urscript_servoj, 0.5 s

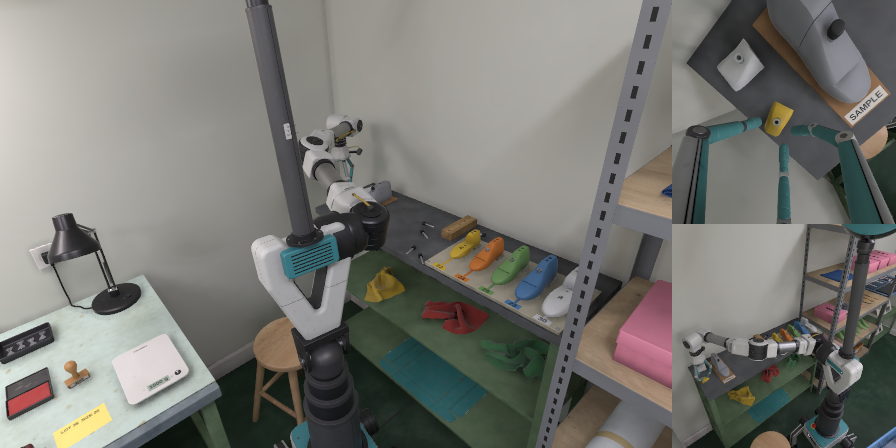R joints 113 -1 103 61 71 85 9, 716 -488 40, 1 -2 -100, -39 92 -2, 41, tips 0 -45 200, 16 9 199, -16 9 199. Torso joints 237. Base. Camera -764 304 813, 78 -39 -49, -49 -87 -9
servoj([1.9795, -0.0095, 1.7925, 1.0589, 1.2366, 1.4898, 0.1592])
rq_move(195)
set_thumb([0.000, -0.045, 0.200])
set_index([0.016, 0.009, 0.199])
set_middle([-0.016, 0.009, 0.199])
set_torso([0.237])
set_base([0.000, 0.000, 0.0000])

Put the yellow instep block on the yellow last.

servoj([1.9359, -0.0128, 1.8156, 1.0801, 1.2648, 1.4415, 0.1454])
set_thumb([0.000, -0.046, 0.200])
set_index([0.015, 0.009, 0.199])
set_base([0.000, 0.000, 0.0001])
